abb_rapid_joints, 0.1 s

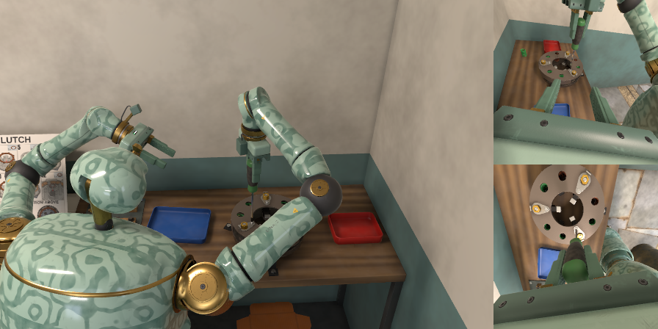R joints 145 44 -96 93 -114 138 54, 505 -235 271, 0 0 -100, -80 -59 0, 29. L joints 100 38 -52 110 -84 71 142, 488 11 286, 1 -91 -42, -100 0 -1, 52. Torso joints 172. Base. Camera -514 -491 991, 81 22 -55, 27 -96 2
T_ROB_R: MoveAbsJ [144.7,43.5,-96.0,93.2,-113.6,138.1,53.9], vmax, fine, tool0;
T_ROB_R: g_MoveTo 28.9;
T_ROB_L: MoveAbsJ [99.9,38.5,-52.3,109.9,-84.1,71.2,142.4], vmax, fine, tool0;
T_ROB_L: g_MoveTo 52.3;
Set_torso [171.7];
Set_base [0.0,0.0,0.0];

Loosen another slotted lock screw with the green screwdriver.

T_ROB_R: MoveAbsJ [145.1,43.9,-96.4,93.6,-113.6,138.6,53.4], vmax, fine, tool0;
T_ROB_R: g_MoveTo 18.9;
T_ROB_L: MoveAbsJ [99.9,38.5,-52.3,109.9,-84.2,71.1,142.5], vmax, fine, tool0;
Set_base [-0.1,-0.1,0.0];
